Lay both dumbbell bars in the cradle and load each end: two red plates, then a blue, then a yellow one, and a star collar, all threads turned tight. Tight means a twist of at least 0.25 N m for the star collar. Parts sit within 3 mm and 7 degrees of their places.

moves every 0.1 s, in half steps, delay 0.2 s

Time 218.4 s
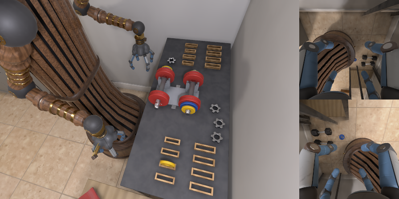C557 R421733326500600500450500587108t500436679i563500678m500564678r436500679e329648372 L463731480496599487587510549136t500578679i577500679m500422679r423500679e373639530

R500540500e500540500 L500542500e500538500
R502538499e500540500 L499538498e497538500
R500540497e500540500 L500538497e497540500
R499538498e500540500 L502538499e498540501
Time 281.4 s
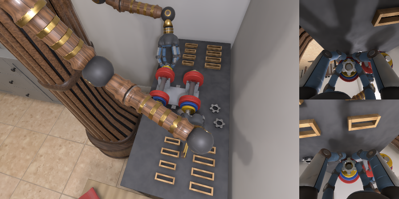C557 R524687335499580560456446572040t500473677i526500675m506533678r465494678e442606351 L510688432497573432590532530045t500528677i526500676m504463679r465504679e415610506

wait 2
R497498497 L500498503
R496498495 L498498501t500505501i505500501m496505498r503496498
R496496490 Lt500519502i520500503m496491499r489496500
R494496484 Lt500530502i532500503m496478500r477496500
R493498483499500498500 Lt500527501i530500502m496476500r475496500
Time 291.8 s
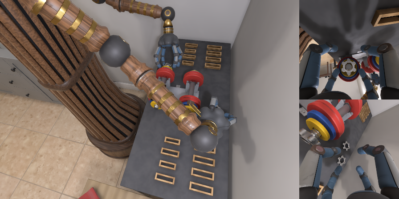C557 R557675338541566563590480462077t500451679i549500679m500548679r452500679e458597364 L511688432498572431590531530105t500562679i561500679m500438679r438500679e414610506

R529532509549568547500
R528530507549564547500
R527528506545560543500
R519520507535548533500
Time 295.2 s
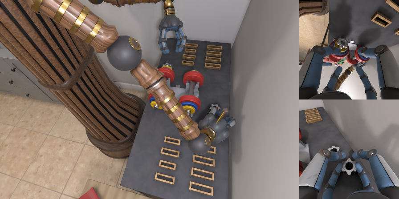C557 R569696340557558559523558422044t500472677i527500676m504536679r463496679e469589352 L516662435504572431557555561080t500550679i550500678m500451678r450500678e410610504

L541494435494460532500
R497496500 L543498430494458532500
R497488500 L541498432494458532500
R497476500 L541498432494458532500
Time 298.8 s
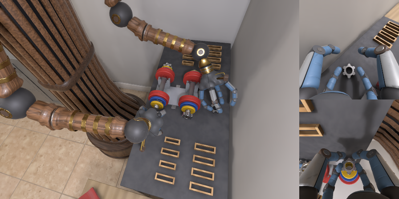C557 R485688342515582555447460575043t500472677i527500676m505535678r465495678e374609324 L569686355535567434460447425084t500552679i552500679m500449679r448500679e453609443

hold
hold
R501496504 L500498506
hold
hold
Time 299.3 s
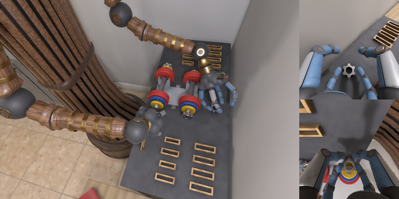C557 R485688342515582555447459575043t500472677i527500676m505535678r465495678e374609324 L569686355535567434459448425084t500552679i552500679m500449679r448500679e453609443

hold
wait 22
R500496506 L500506503
R499496511 L500514503
R503496519 L500524503
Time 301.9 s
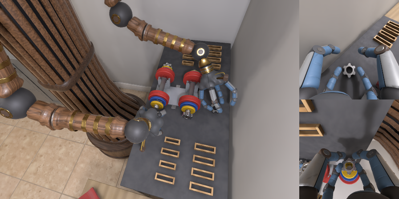C557 R485688342515582555447459575043t500472677i527500676m505535678r465495678e374609324 L569687356535567434459448425084t500552679i552500679m500449679r448500679e453609443

R504494523 L498532501
R504494523502500506500 L498528501
R503498519505500514500 L500516503
R503498513507500526500 L498506504
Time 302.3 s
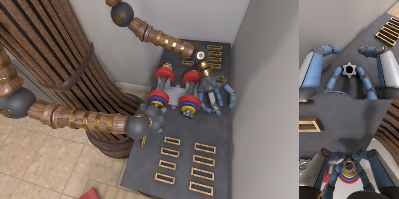C557 R486687346515582555448459575043t500472677i527500676m505535678r465495678e375609325 L569693356535567434459447425084t500552679i552500679m500449679r448500679e455608441

R502498506509498535500t500501500i499500500m495492498r508505498
R502498506508498530500m494492498
R500498506504500520500
R497498503502500514500m493492497
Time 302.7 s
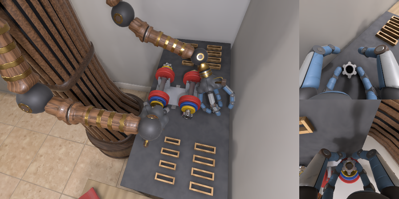C557 R487687348498580560457445571043t500473677i526500676m507535679r466495678e386613331 L569694356535567434459448425084t500552679i552500679m500449679r448500679e456608441

R497498503502500514500e542506532
R498498501502500514500e544504528
R497500503503500513500
R494500500502500511500
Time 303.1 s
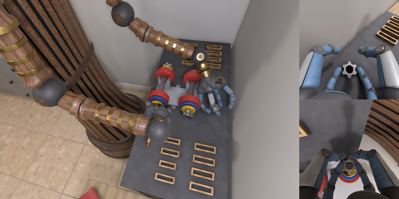C557 R486687348490577563464438570042t500473677i526500676m507535679r466495679e396614338 L569694356535567434459448425084t500552679i552500679m500449679r448500679e456608441

R493500495501500510500
R493498492r508505497 L498498501
R495498491
R496498493498500501500
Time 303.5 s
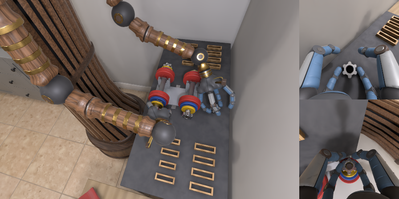C557 R486687347484575565469434568043t500473677i526500676m505536679r464496679e402615340 L570694356535567434459448425084t500552679i552500679m500449679r448500679e456608441

hold
hold
hold
hold
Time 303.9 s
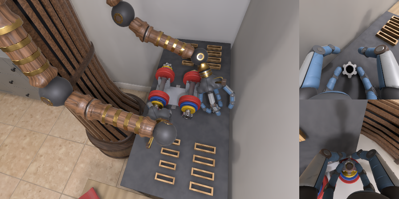C557 R486687347483575564469434569044t500473677i526500676m504537679r464497679e402614338 L570694356535567434459448425084t500552679i552500679m500449679r448500679e456608441

hold
L497498500
hold
L497498500
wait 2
R496496498e496498477 L497502503t500497500i498500500m500502500r501500500
R496496501t500493501i507500502m496497498r502503498e495496473 L495504507t500492500i492500500m500508500r507500500
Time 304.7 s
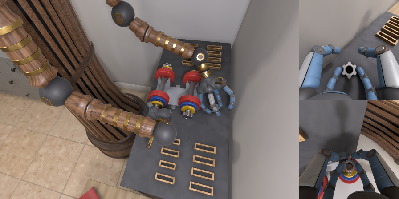C557 R486687347483575564469434569044t500473677i526500676m504537679r464497679e402614338 L569694356535567434459448425084t500552679i552500679m500449679r448500679e456608441

Rt500478502i523500503m496512499r487503499 L494506508t500487500i488500500m500512500r511500500
Rt500475502i533500503m496524500r476504500 L495506507t500487500i488500500m500512500r511500501
Rt500473500i529500501m496525500r475504500 Lt500487500i488500500m500512500r511500501
Rt500484500m498519500r481502500 Lt500494500i488500500m500512500r512499500
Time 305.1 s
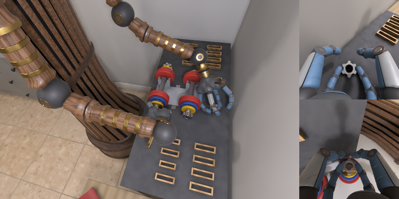C557 R486687347483575564469434569053t500465678i533500678m504538679r462497679e401614335 L569696356535567434459448425070t500544679i546500679m500455679r454500678e456608441

Rm499507500r493500500 Lt500494500i494500500m499499500r499499500
Rt500497500r499500500 Li495500500m498498499r498498499
Rm500499500 Lt500496499i497500498m498508497r508497497
L497498503t500496498i494500497m499513496r513498496
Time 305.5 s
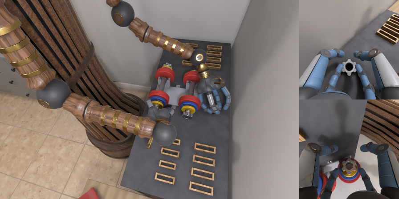C557 R486687347483575564469434569104t500439679i561500679m500563679r437500679e401614335 L569696357535567434459448425051t500533679i532500679m502462681r461503681e456608441

Lt500497498i495500497m499513496
Lt500497498i496500498m497512496r512498496
hold
hold
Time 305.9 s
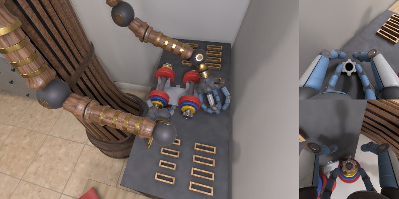C557 R486687347483575564469434569105t500438679i562500679m500562679r438500679e401614335 L569696357535567434459448425044t500528678i528500677m504464679r463504679e456608442

hold
hold
L498488501
L500476503500502500500
L498458504503510495500
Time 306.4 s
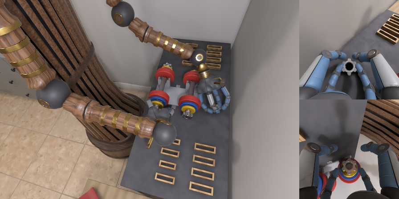C557 R486687347483575564469434569105t500438679i562500679m500562679r438500679e401614335 L569696357535567434459448425041t500526676i526500676m505465679r464505679e456608442

L498440507507522486500
L496426511513542470500
L498418513520560459500
L498414513523572450500
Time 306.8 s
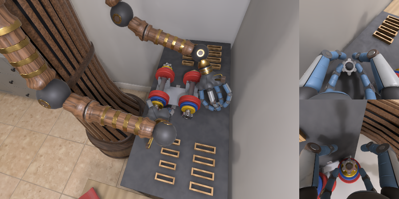C557 R486687347483575564469434569105t500438679i562500679m500562679r438500679e401614335 L569688357533567433451452427041t500526676i526500676m505465679r464505679e454609444

L498414515525578446500
L496418522525580446500
L494424529522580449500
L490446549516578451500
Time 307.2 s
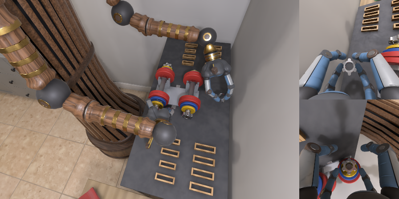C557 R486687347483575564469434569105t500438679i562500679m500562679r438500679e401614335 L568670359522569431410488459041t500526676i526500676m505466679r464505679e455609447

L484468570510578457500
L480486587507576459500e523496514
L478494594504576459500e523496514
L475498596503576460500
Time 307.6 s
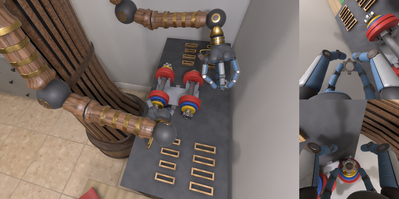C557 R486687347483575564469434569105t500438679i562500679m500562679r438500679e401614335 L565659369508572431405525516041t500526676i526500676m505466679r464506679e460609449

L478500596498576462500r509494497
L478504594494574463500
L479518588492572464500
L479532582491570465500
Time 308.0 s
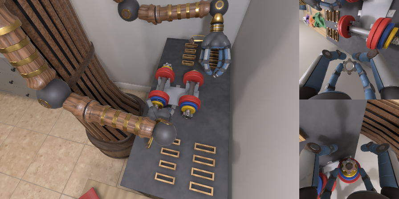C557 R486687347483575564469434569105t500438679i562500679m500562679r438500679e401614335 L560658389491573432439550562040t500526676i526500676m505466679r464506679e463609454

L481542578488568468500
L482554574483564472500
L483560571482562473500
L481562570481562472500
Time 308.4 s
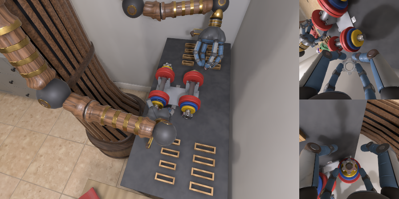C557 R486687347483575564469434569105t500438679i562500679m500562679r438500679e401614335 L555665407475572435492565575040t500526676i526500676m505466679r464506679e468607459

L483562568479560470500
L482560558480554475500
L483554539484546479500
L486542518491532484500
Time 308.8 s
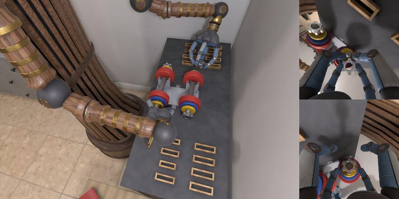C557 R486687347483575564469434569105t500438679i562500679m500562679r438500679e401614335 L551679422460568439538573557040t500526676i526500676m505466678r465506679e478604464

L490526498496514490500
L493512492
L495502494502500499500
hold
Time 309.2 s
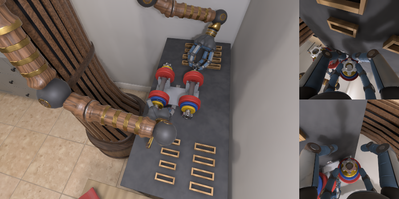C557 R486687347483575564469434569105t500438679i562500679m500562679r438500679e401614335 L549688427453567443557572538040t500526676i526500676m505466678r465506679e485600466

hold
hold
hold
R496500501
R494500500
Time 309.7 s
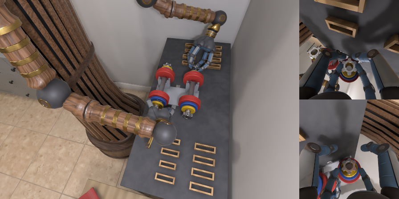C557 R486687347483575564469434569105t500438679i562500679m500562679r438500679e401614335 L548689427454568443558572539040t500526676i526500676m505466678r465506679e484600466

hold
hold
hold
L497496497
L496494493
